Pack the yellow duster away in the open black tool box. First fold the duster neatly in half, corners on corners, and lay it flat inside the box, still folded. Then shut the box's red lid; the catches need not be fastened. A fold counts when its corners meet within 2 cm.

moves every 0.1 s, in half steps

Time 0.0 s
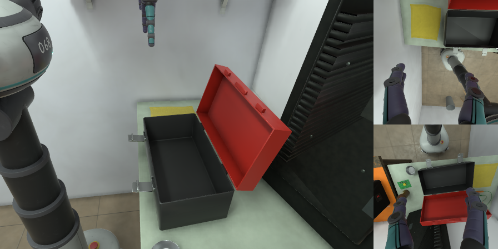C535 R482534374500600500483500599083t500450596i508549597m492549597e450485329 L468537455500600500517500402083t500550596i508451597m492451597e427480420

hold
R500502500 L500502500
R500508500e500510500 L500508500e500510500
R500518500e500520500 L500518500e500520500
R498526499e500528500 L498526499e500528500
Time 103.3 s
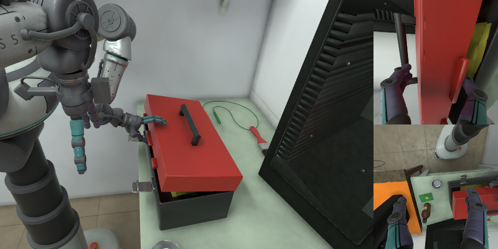C535 R466559316500600500483500599083t500450596i508549597m492549597e438524269 L483610391584550521451586488068t500539597i508460597m492460597e457539407

L488522498
L486522497501500498500t500498500e506530500
L488518498e504532506
L492514499501500498500t500498500e504526508
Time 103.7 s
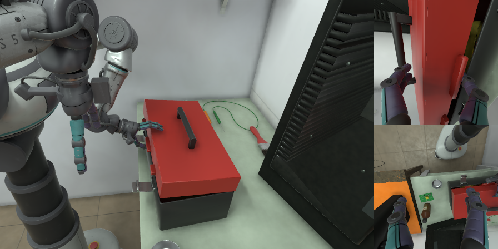C535 R466559316500600500483500599083t500450596i508549597m492549597e438525269 L481615390585549521453587489069t500540596i508460597m492460597e459546407

L494510500e502522507
L494508498t500498500e501514498
L496508499
L498508499501500498500
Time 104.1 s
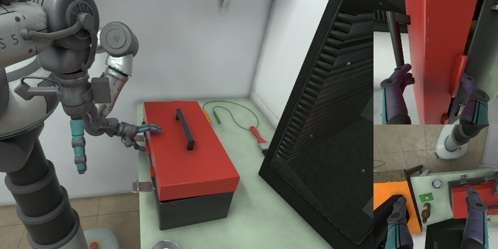C535 R466559316500600500483500599083t500450596i508549597m492549597e438524269 L480617390585548522453588489070t500541596i508460597m492460597e459549407

L498508499t500498501
L497508501
L497508501
L498508499
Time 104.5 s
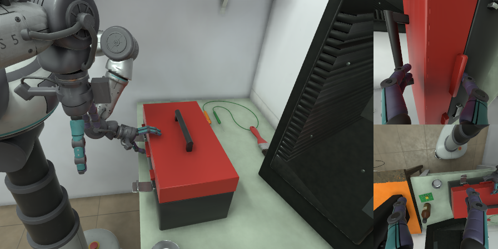C535 R466559316500600500483500599083t500450596i508549597m492549597e438524269 L480619390585547522454588489071t500542596i508460597m492460597e459551406

L500508500
L500506500t500497500
L500504500t500497500
L500504500
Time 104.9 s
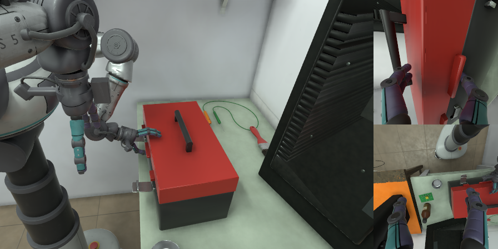C535 R466559316500600500483500599083t500450596i508549597m492549597e438524269 L480620390585547522454588489068t500539596i508460597m492460597e459553406

Lt500499500
Lt500501500
Lt500502500
hold
L498498499499500497500
L492500499
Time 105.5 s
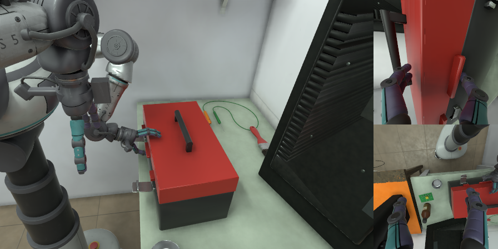C535 R466559316500600500483500599083t500450596i508549597m492549597e438524269 L480620390586547522455588489069t500540596i508460597m492460597e459553406

L484500497
L475500493500502500500
L470500494499502502500
L476490496497500508500
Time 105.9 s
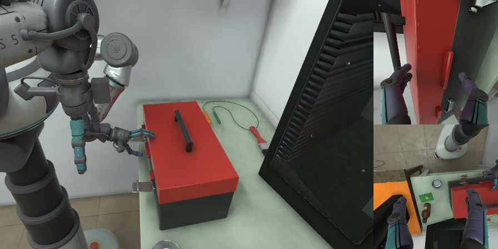C535 R466559316500600500483500599083t500450596i508549597m492549597e438525269 L474620389585548521453588489069t500540596i508460597m492460597e459555404

L484476497494500517500
L492464499493500525500
L497458501494500530500
L500454500493500532500
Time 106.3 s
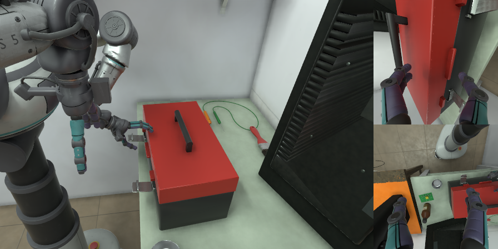C535 R466559316500600500483500599083t500450596i508549597m492549597e438524269 L473613388575564518438577485070t500540596i508460597m492460597e458544410

L498454499493500532500
L498454499493500532500
L498456499493500532500
L498462499493500527500
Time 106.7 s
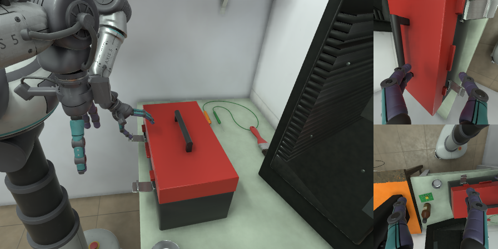C535 R466559316500600500483500599083t500450596i508549597m492549597e438525269 L472603388558581514422559481070t500540596i508460597m492460597e453530419

L500472500493500519500
L500484500497500509500
hold
hold
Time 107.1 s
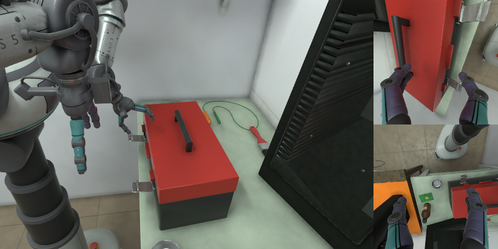C535 R466559316500600500483500599083t500450596i508549597m492549597e438525269 L472601388552584512418554480070t500540596i508460597m492460597e450525422

hold
hold
hold
hold
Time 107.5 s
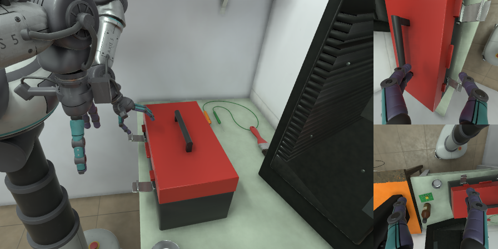C535 R466559316500600500483500599083t500450596i508549597m492549597e438524269 L472601388552584512418554480070t500540596i508460597m492460597e450525422

hold
hold
hold
hold
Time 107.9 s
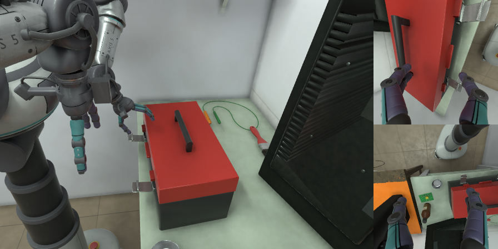C535 R466559316500600500483500599083t500450596i508549597m492549597e438524269 L472601388552584512418554480070t500540596i508460597m492460597e450525422

done
